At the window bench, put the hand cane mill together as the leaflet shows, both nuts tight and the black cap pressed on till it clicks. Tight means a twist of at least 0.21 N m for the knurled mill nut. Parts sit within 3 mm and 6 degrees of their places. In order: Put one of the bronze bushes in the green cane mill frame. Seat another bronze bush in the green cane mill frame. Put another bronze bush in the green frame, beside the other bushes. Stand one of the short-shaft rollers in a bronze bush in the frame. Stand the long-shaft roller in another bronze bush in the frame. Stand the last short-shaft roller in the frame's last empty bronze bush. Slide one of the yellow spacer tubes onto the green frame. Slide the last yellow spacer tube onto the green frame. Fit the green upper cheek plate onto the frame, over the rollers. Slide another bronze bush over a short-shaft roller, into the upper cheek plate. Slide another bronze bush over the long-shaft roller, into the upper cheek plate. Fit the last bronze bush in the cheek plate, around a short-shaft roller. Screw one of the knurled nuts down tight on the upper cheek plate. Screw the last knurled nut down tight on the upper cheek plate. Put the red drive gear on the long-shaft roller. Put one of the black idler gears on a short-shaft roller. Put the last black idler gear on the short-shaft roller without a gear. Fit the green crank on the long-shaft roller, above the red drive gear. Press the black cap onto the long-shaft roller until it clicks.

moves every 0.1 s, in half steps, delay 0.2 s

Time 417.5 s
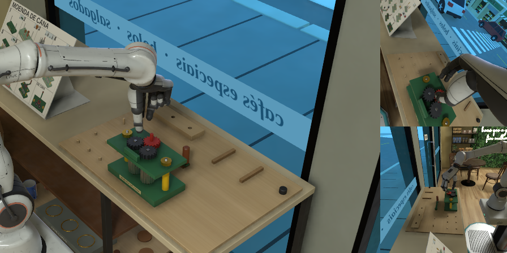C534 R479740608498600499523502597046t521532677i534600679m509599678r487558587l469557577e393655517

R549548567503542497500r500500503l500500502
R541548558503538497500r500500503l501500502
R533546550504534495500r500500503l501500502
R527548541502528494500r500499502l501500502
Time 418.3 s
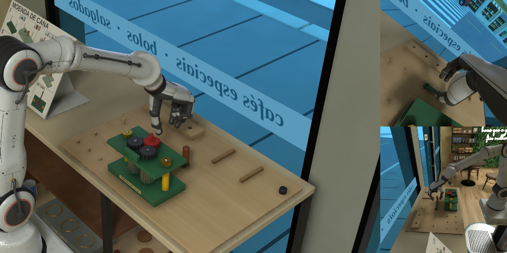C534 R496763632498600498570503572046t521533677i534600679m509600678r486557594l469556585e412656534

R499528498
R497520497501504498500
R499510498
R501506498
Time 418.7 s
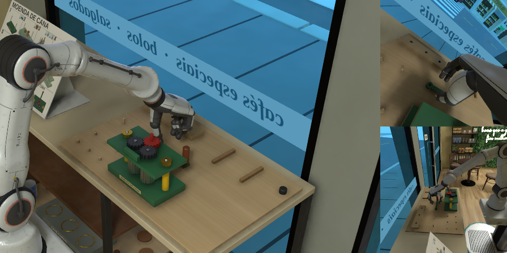C534 R496773633499600499573501568046t521533677i534600679m509600678r486557594l470555585e415658539

R501502496
hold
hold
R499498498
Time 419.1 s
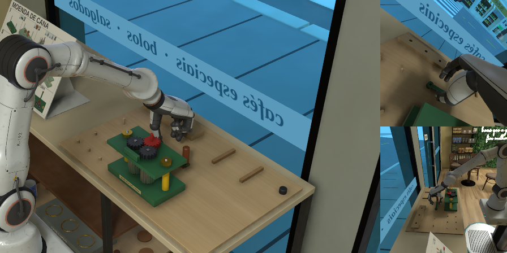C534 R496774633500600499574501567046t521533677i534600679m509600678r486557594l470555585e416658540

Rt500504500i500495500m500497500
R499500498t500506500i500493500m500495500
R499504496500498500500i500493500m500495500
R499506496t500505500i500493500m500495500
R499508498t500505500i500493500m500495500
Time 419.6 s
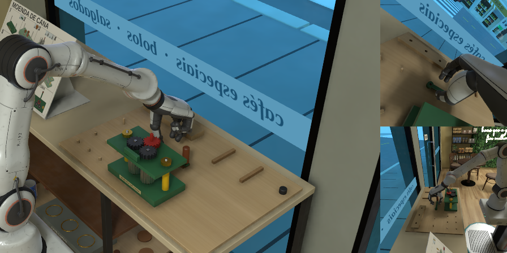C534 R496774633500600499574501567037t521537677i534594679m509596678r486557594l470555585e416658540

R498520499t500505500i500493500m500495500
R498532499t500505500i500493500m500495500
R499538498t500505500i500493500m500495500
R501534498t500505500i500493500m500495500
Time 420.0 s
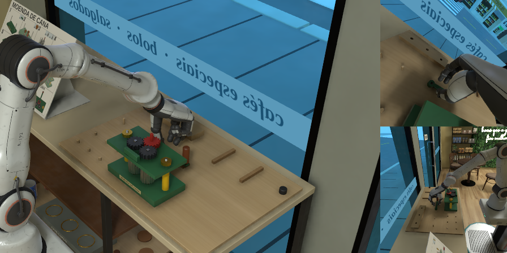C534 R496777633500600499573501568025t521542677i534587679m509591678r486557594l470555585e417658541

R499522498t500505500i500493499m500494500
R499508498t500501500i500498499m500494500
Rm500494500
Rt500500499m500494499
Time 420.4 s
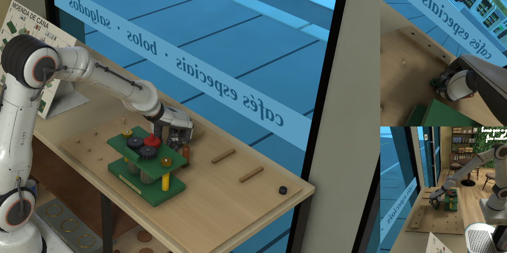C534 R496784633500600499573501568014t521546677i534580679m509583678r486557594l470555585e419660543

Rt500509497i499494498m500497498r500500499l500500499
Rt502521494i498489497m499493496r500500496l500501497
Rt503533489i497485495m499489494l501500496
Rt504534488i496484494m499487493r500500496l501501496
Rm499486493r500500496l501501496
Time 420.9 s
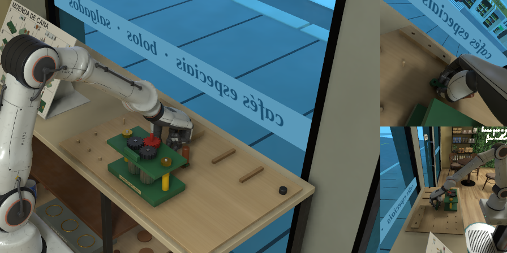C534 R496784633500600499573501568011t521547677i534579678m509580678r486557593l470556584e419660544

Rt504532488r500500496
Rr500501496l500501497
Rr500501496l500501497
R501496498
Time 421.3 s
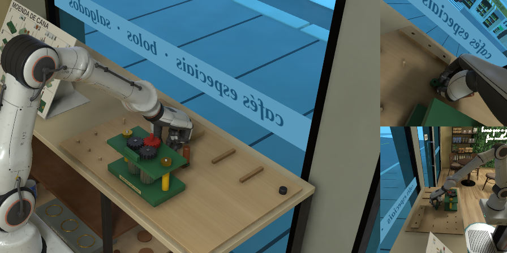C534 R496784633500600499573501568010t521548677i534579678m509580678r486557587l470557578e419660543

R501476498500498500500r500501496l500501497
R501452498500494500500
R499444498500484500500
R499450498498476499500i497483493r499502498l500501498
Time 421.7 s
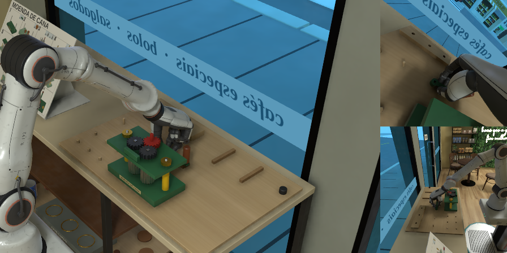C534 R496783633499600499573501568010t521549677i534579678m509580678r486558583l470558575e419659543

R501444498498470499500
R499436496500468500500
R498426487500464500500
R495420474500460500500
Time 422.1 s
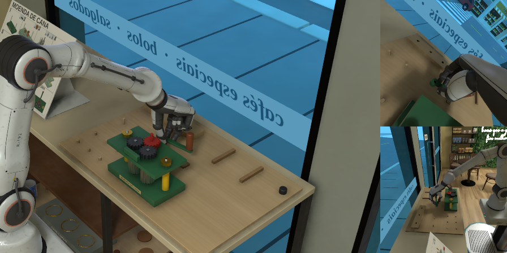C534 R496773633500600498564501577010t521548677i534578678m509580678r486560580l469559573e416658538

R493426467500454500500
R492438464500450500500
R492444458500444500500
R490446449500442500500
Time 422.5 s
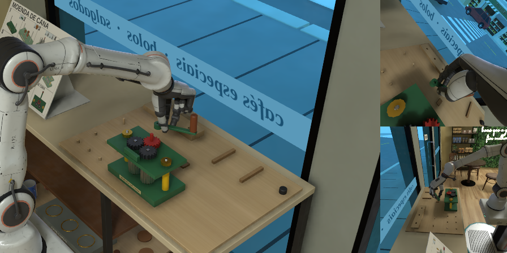C534 R495756628502600498535501594010t521548677i535578678m509580678r486560580l469559572e413656533

R489448445500440500500
R488450442498440501500
R489456445498440501500
R490464451498440501500
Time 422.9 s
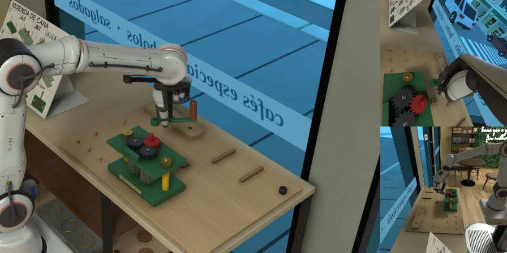C534 R493744619505600501493500600010t521548677i535578678m509580678r486560580l469559572e413656530

R493482460498452501500
R496504472497470503500
R496520480496484505500
R496520484497490503500
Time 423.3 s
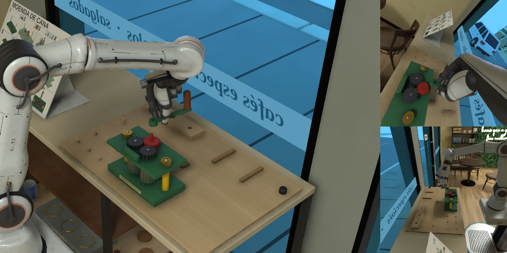C534 R491737609506600503453500588010t521548677i535578678m509580678r486560580l469559572e417657531

R497514489498494501500
hold
R499502496
hold
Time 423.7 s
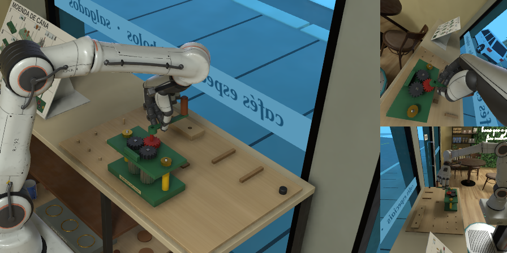C534 R490740606504600503445500584010t521548677i535578678m509580678r486560580l469559572e420658532

R499498498
hold
hold
R499502502499506504500
R499504504498514508500
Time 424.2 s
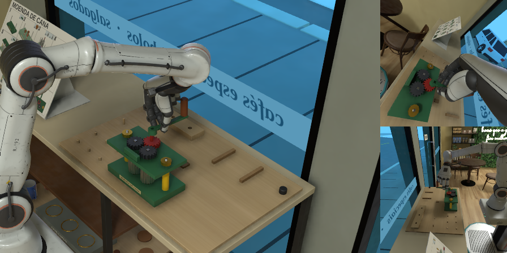C534 R490741605504600502445500583010t521548677i535578678m509580678r486560580l469559572e420658532

R499506502t506532488r500501499
R498506499499504502500
R498506499
R498506499
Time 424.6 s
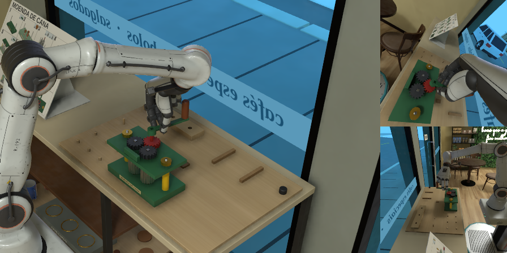C534 R490742606500600501450500587010t521548677i535578678m509580678r486561579l469559572e421658532

R499504498
R499504498
R499502498
hold
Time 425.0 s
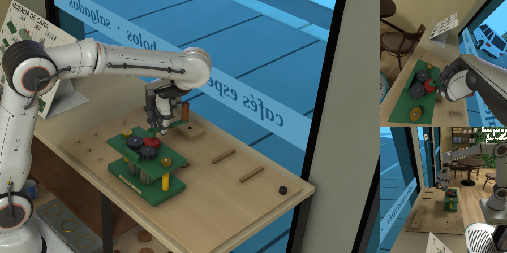C534 R490744606500600500451499587010t521548677i535578678m509580678r486561579l469559572e421658533

hold
R499504498
R498510499
R498510499500494500500
R496508501500488500500
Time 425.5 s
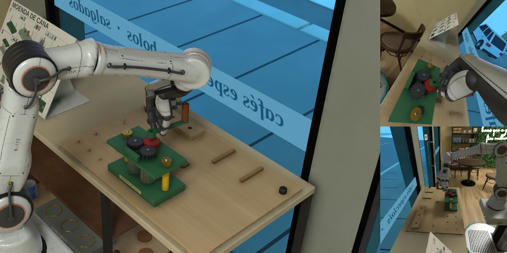C534 R490745606500600501451499587010t521548677i535578678m509580678r486561579l469559572e421658533

R496508501500486500500
R496508501500486500500
R496508501500486500500
R496508501500488500500
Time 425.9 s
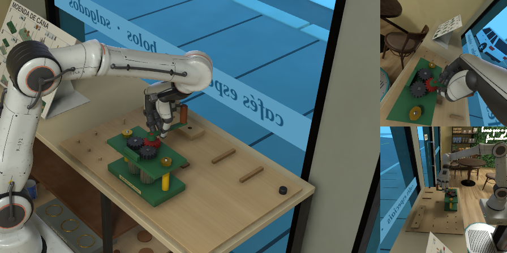C534 R490747606500600500445499583010t521548677i535578678m509580678r486561579l469559572e424659534

R498504499500492500500
hold
hold
hold
